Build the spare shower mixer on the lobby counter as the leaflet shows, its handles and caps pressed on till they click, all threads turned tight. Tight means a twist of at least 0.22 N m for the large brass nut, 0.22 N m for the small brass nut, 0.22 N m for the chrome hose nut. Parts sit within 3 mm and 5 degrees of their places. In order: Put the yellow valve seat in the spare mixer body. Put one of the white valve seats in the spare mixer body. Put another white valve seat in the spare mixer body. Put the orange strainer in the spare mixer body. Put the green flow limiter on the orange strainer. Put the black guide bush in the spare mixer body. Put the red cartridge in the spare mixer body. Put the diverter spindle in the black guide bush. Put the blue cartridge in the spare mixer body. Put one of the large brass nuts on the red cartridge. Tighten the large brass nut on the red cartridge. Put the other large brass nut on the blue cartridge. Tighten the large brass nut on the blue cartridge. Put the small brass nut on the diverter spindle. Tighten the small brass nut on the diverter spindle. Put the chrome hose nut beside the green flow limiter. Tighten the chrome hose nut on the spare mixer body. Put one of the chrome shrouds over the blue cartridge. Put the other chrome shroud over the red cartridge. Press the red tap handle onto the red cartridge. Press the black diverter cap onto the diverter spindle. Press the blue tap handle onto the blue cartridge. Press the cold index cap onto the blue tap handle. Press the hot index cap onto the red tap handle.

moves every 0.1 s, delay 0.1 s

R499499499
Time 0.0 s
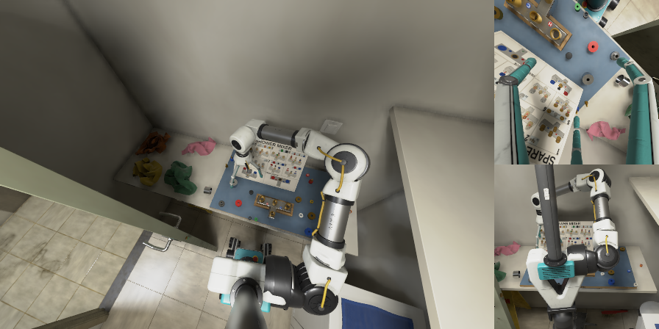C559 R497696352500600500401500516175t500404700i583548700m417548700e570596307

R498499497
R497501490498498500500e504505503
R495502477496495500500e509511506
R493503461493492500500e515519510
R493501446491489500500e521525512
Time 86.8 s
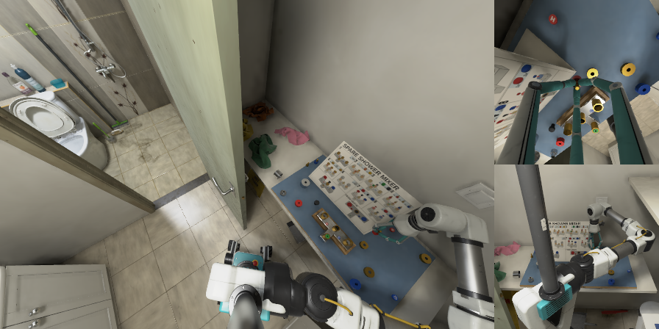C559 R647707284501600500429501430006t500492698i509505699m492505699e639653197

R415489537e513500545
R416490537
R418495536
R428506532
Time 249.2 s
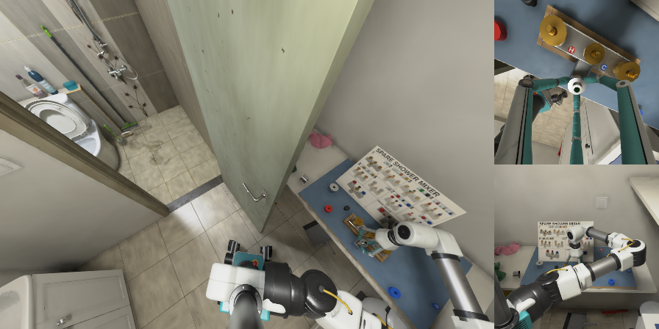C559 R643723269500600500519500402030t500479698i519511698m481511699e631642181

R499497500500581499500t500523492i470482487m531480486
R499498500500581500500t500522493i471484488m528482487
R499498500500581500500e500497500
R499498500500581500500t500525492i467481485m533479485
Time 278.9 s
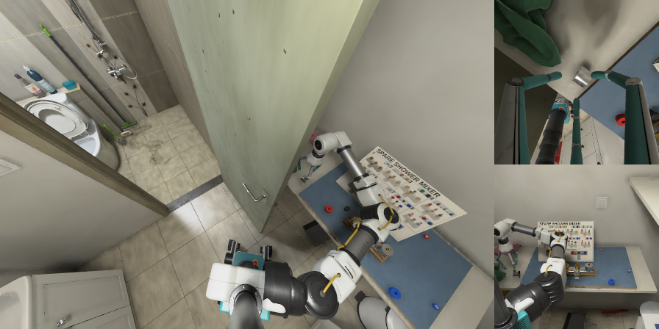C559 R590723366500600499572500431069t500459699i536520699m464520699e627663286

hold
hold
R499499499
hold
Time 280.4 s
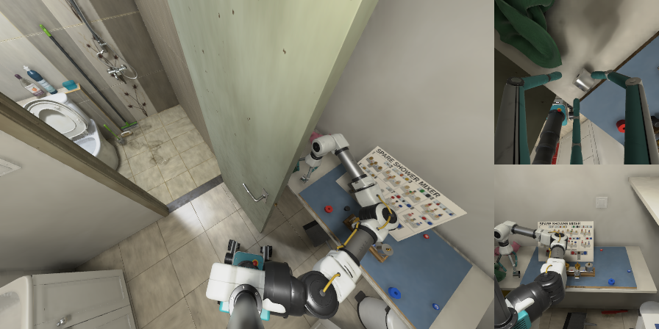C559 R590727366500600500570500429069t500459699i536520699m464520699e627664286

R502527501501512500500
R500527500
R499523499501505499500t500502500i498499500m502499500
R499515499t500508500i496498500m504498500
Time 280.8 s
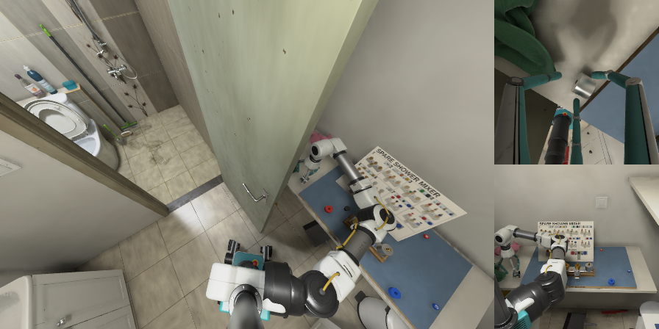C559 R591736367500600500563500423067t500460699i535520699m465520699e627667285

Rt500504500
R499502499500500500500t500504500i496498500m504498500
R499498499t500504500i496498500m504498500
R499491499i496498500m504498500
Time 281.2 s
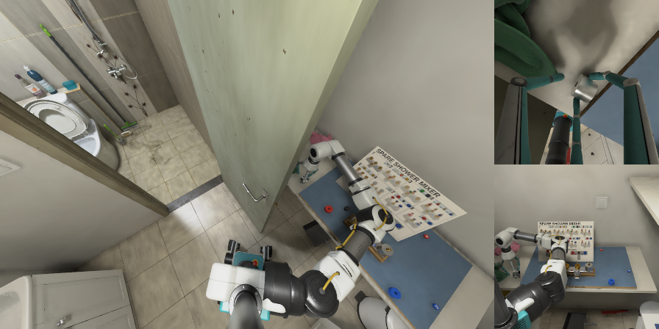C559 R591737367500600500563500422057t500466699i531517699m469518699e627668285

R499484499i496498500m504498500
R499479499t500508498i487493497m513493497
R499480499t500516496i477488494m523488494
R499486499t500518495i473486491m528486491
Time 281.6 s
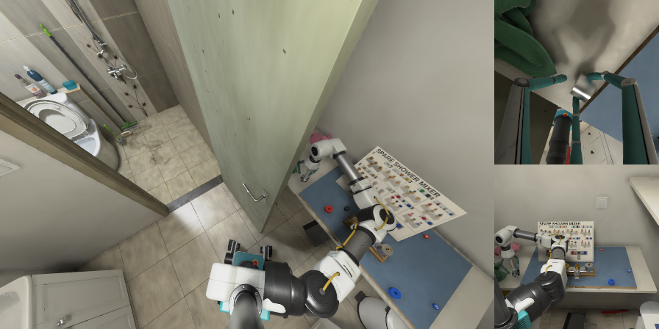C559 R591732367500600500563500422044t500477697i529512699m471512699e627666285

Rt500491503i499505501m502504501
Ri500507501m501507501
R498497499t500486503i499508501m501508501
Rt500497500i496505500m503505500
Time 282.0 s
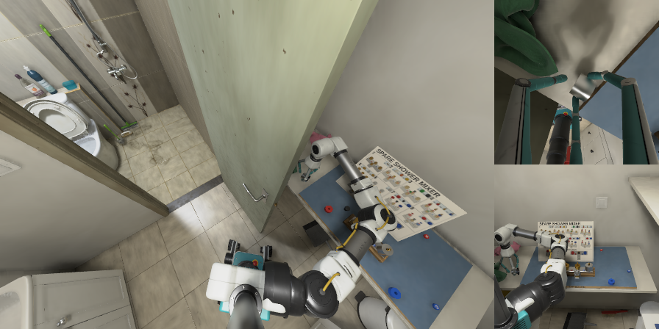C559 R591731367500600500563500422054t500468700i531516700m470516700e627666285

Rm504503500
Ri495501500
Rm505499499
Ri495498499
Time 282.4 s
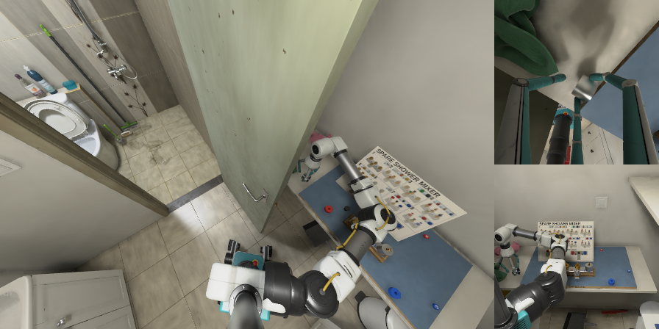C559 R591731367500600500563500422056t500468699i530520700m470520700e627665285

R499497499501501501500i494498499m506498499
R502488497506504504500i494497499m506497499
R506478492512509509500i493497499
R519472481523517515500m507497498
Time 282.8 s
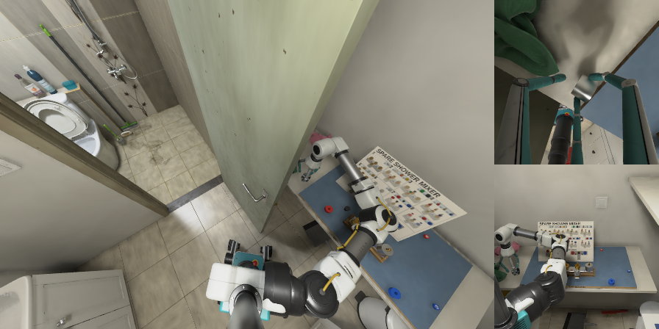C559 R591727366495600508559509420054t500468699i529518700m470518700e629665281

R530471469532523520500i493497498m508497498
R539477460538526521500m508497498
R541483456540526519500i492497498
R540489456540525516500
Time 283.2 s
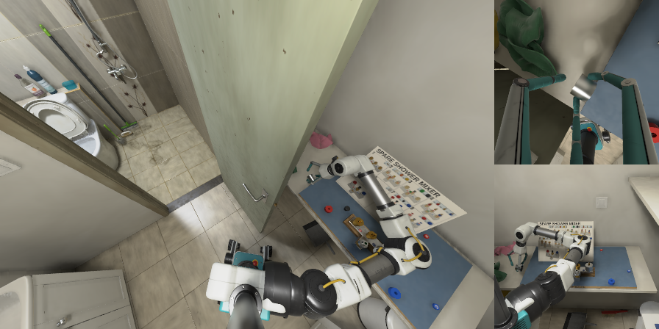C559 R600721359484589543534546418053t500468699i530516700m471516699e644664245

R533495462535522512500i491498498m509498498
R524500471529517508500m509498498
R515504480522513505500i490499498m509498499
R511508485518510503500
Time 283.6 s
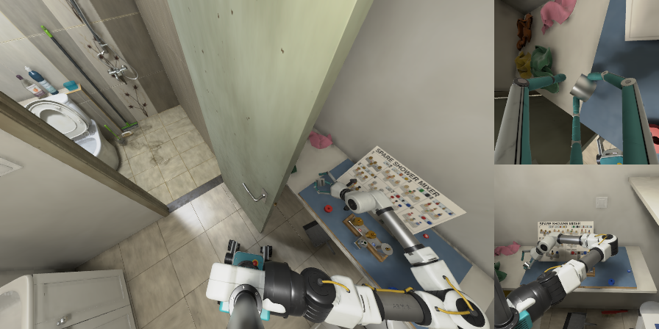C559 R610719352488567574511575434053t500468699i529516699m471516699e644652216

R509510486516509502500m510498499
R509511485516509502500i490498498e495498479
R507511486515509502500m511498498e496507480
R504511490513507502500i489498498
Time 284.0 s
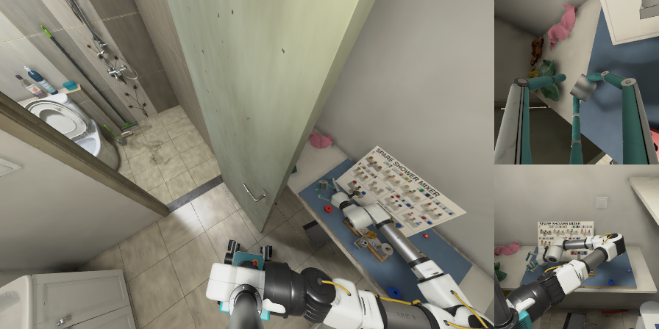C559 R614722348495553585504585447053t500468699i529516699m471516700e643649208

R501510494510506501500m512498498
R501510497507505500500
R500510498506504500500
R499508499506503500500i488498498
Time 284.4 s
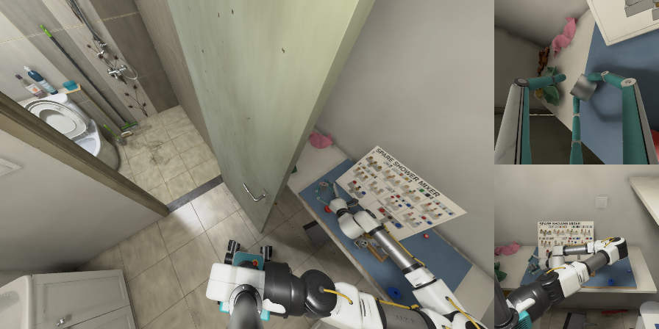C559 R616725347500544590500590456053t500468699i529516699m471516700e642653206

R498505499504502500500m513497497
hold
R498500500i487498498e498510495
Rm514498497e499506496
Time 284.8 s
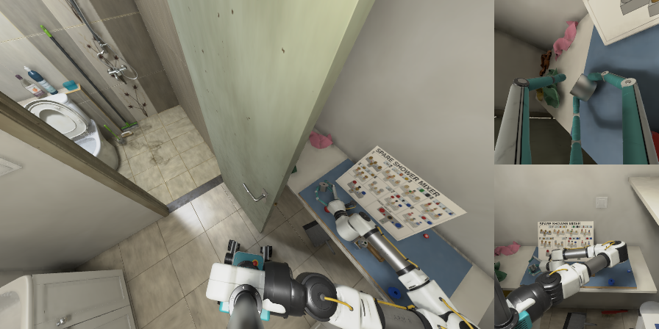C559 R615727347501541591499591459053t500468699i529516700m471516700e642657204

hold
Ri486498498
hold
Ri485498498
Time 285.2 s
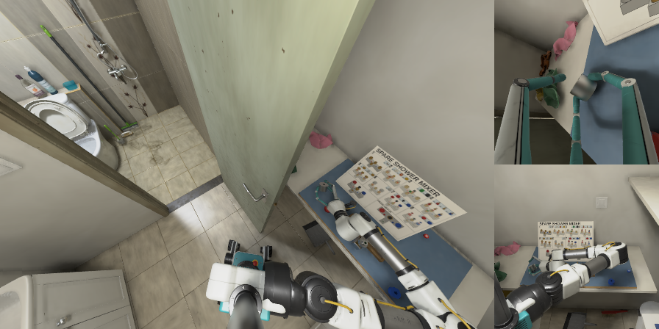C559 R616727347501541591499591459053t500468699i529516700m471516699e642659204

Rm514498497
R498501499i484498497
R498503499i484497497m515498497
R498503499
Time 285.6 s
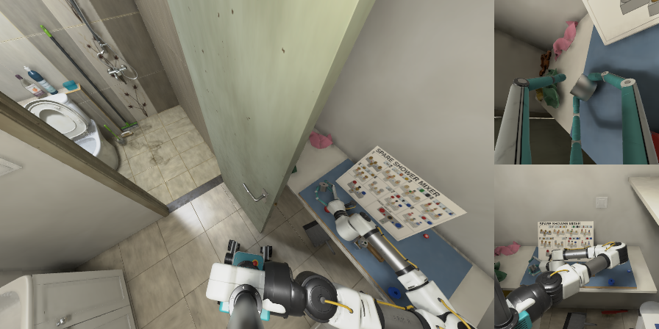C559 R616727347501541591499591459053t500468699i529517700m471516699e642659204

R499503499
R499501497i483497496
R499501494m516498497
R499502492i483496496
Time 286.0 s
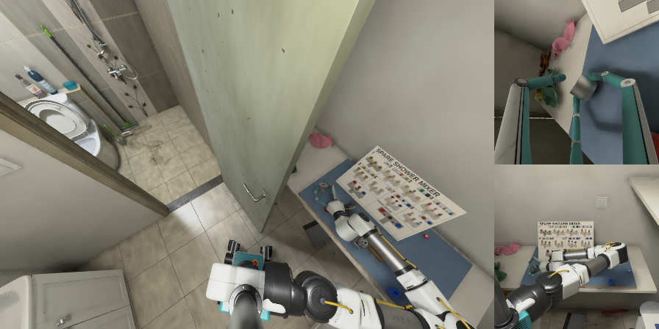C559 R616728346501541591499591459053t500468699i529517700m471516700e642659204

R498502491
R499503492i483497496
R499504492i482497496m517498497
R499505492
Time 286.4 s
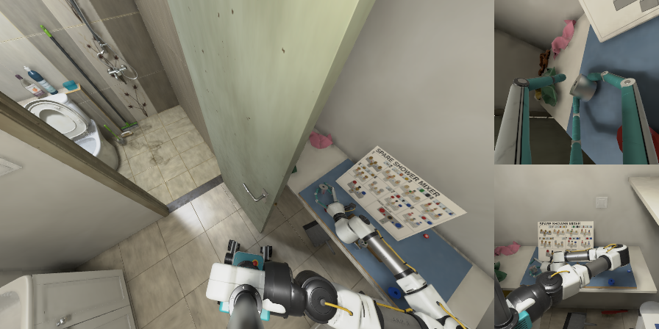C559 R615729344501541591499591459052t500468699i529516700m471516700e641661201

R499505492t500495501i487500497m513501498
Rt500490500i493504497m507504498
Ri494505498m506505498
Ri495504498m505504498
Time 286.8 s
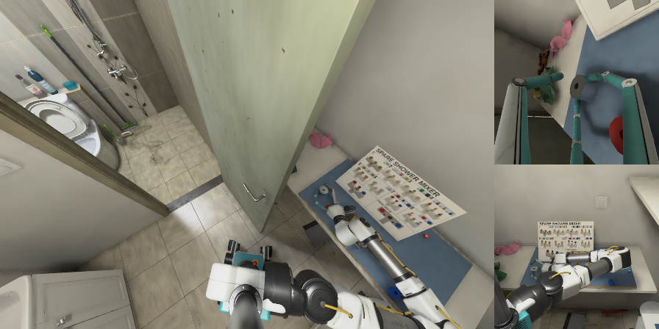C559 R616731342501541591499591459061t500459699i529519698m470519699e640662199

Ri497503499m504503499
R499498499i498502499m503503499e498504496
R499497500i499502500m502502499e499503496
R499496500i500502501m500502500e499502497
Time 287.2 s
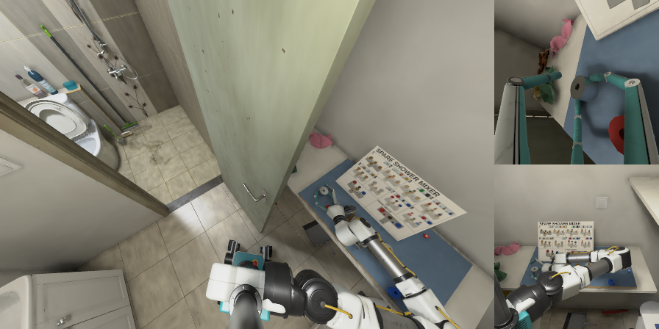C559 R616731342501541591499591459065t500458699i530521698m470522698e640663198

R498494500i501501501m499501500e500498498
R498490499i502501501m498500501
R499487499497500500500i502500501m497499501
R500486500490501500500i504499500m496498501
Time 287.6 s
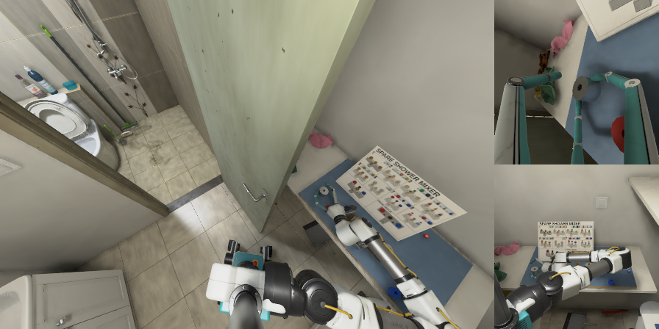C559 R615728342501541591499591459068t500458699i532523699m467523699e640662198

R500487502483501500500m497498500
R499488504477500500500i503499500m498499500
R498487505469500500500
R497486506461499501500m499500500
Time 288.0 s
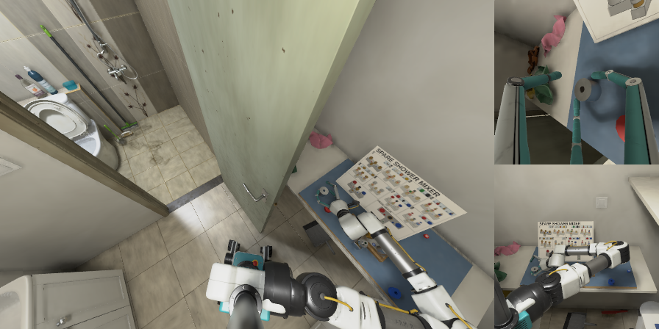C559 R617726342503560580499580440071t500458699i536521699m464521699e642655204

R495485507453499502500
R493485508447498502500
R493486508445499502500e500504615
R493490508445499501500e489500622
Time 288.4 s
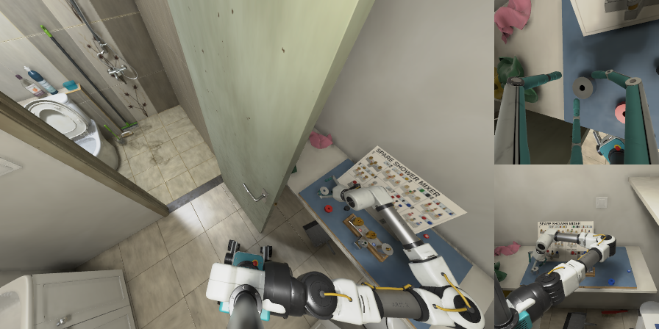C559 R617725343501592539498539408071t500458699i536521699m464521699e645656231

R494493506456499501500e485497598
R496495503472500500500
R498496499
hold
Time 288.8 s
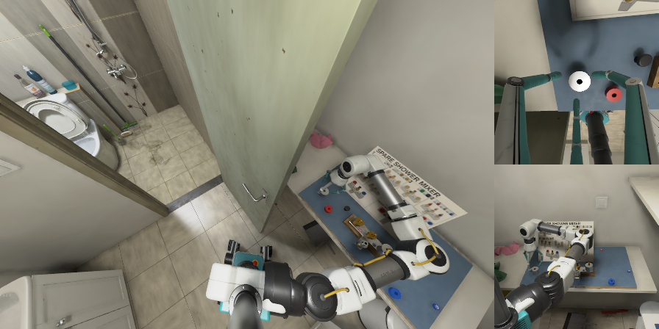C559 R615724341499600501498501400071t500458699i536521699m464521699e642654254

hold
hold
R499500500
R500503499500500499500t500501500i499500500m501500500
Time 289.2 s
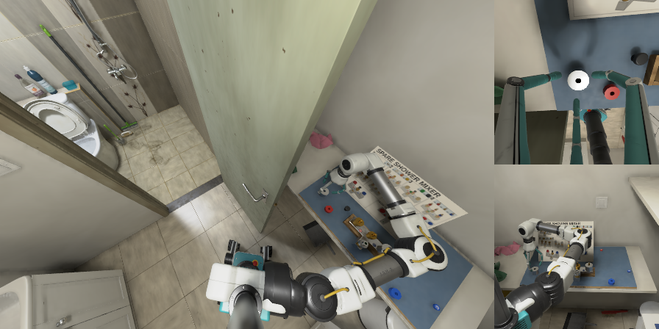C559 R615724341499600500498500400071t500458699i536521699m464521699e642654255

R501508498t500508499i490494499m510494499
R502514497t500502500i498499500m502499500
R501519497t500503500i496498500m504498500
R500518498t500512498i486492497m514492497
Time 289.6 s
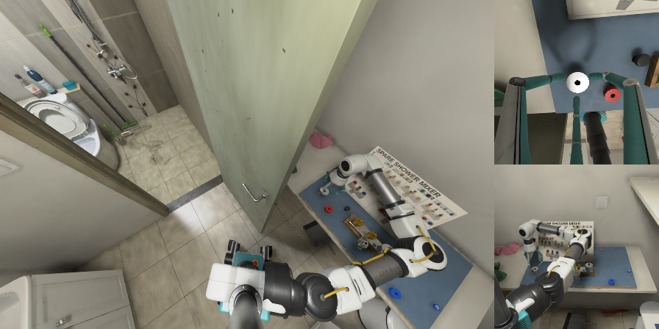C559 R616728340500600500498500400061t500462699i532518699m468518699e642655255

R499515499t500504500i496498500m504498500
Rt500503501m498501501
R499505499t500504500i492496499m508495499
Rt500516496i478487494m522487494
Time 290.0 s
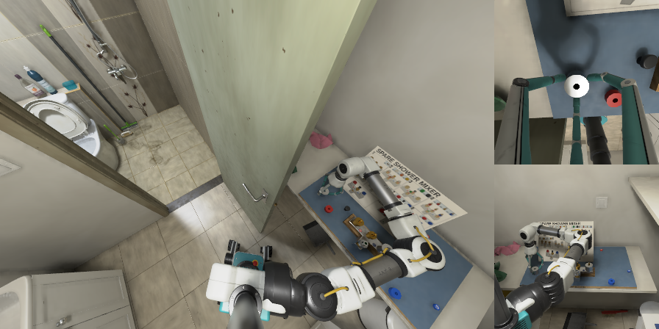C559 R616732340500600500498500400046t500471699i525515699m474515699e642656255

Rt500525492i467481487m534480487
Rt500526492i466481487m535481487
R499498500499500500500t500524493
R499492499
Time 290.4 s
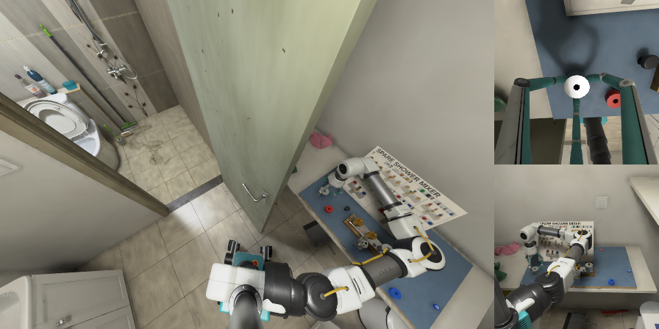C559 R616732340500600500498500400044t500472698i524514699m474514699e642657255

R499486499
R499481499t500523493i467482487m534481487
R498481499
R498486500
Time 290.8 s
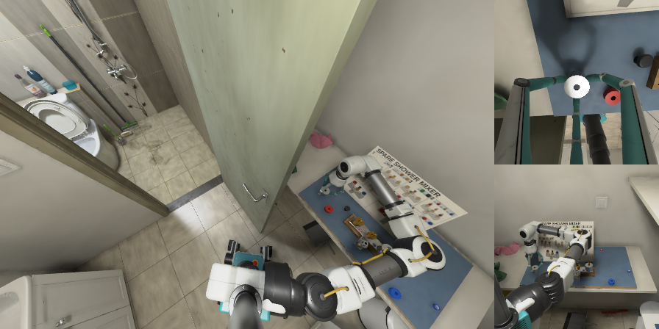C559 R616728340500600499498499400044t500472698i524514699m474514699e642656255

hold
R499496499
hold
hold
hold
